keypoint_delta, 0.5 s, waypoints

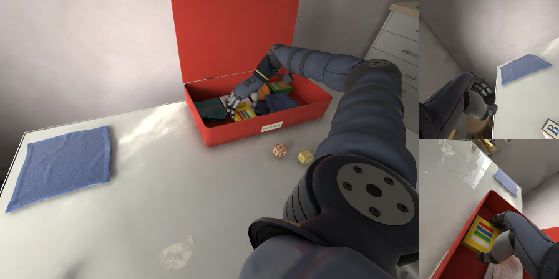R 127 475 601, 0 100 -1, -95 0 -33, 70, tips 15 5 125, 21 89 125, 4 90 125, -13 90 122, -28 86 109. L -476 422 40, -11 87 47, 48 46 -74, 30, tips 15 -25 124, 21 -69 125, 4 -70 125, -13 -69 122, -28 -72 109. Base. Head -45 46. Camera 556, 0 72 69, 100 0 0

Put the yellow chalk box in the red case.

R500539500486500495514500504t500515500i500492500m500495500r500499500l500500500 L500500500502502496498498503t500500500i500500500m500500500r500500500l500500500 B500500500
